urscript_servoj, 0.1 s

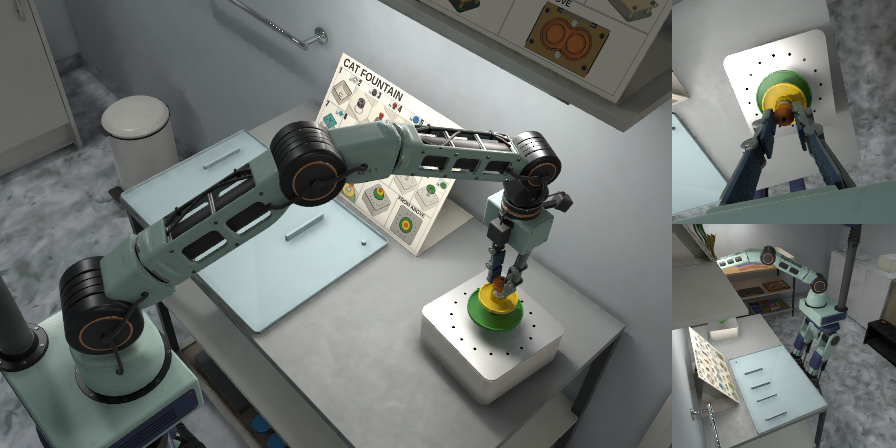R joints 22 56 -8 52 7 73 -21, 627 -283 216, 0 0 -100, -13 -99 0, 26. Torso joints 416. Base. Camera -137 -694 1205, 46 52 -72, 74 -67 -1
servoj([0.3841, 0.9703, -0.1379, 0.9050, 0.1235, 1.2715, -0.3689])
rq_move(207)
set_torso([0.416])
set_base([0.000, 0.000, 0.0000])

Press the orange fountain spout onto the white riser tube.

servoj([0.3843, 0.9728, -0.1374, 0.9091, 0.1238, 1.2650, -0.3695])
rq_move(224)
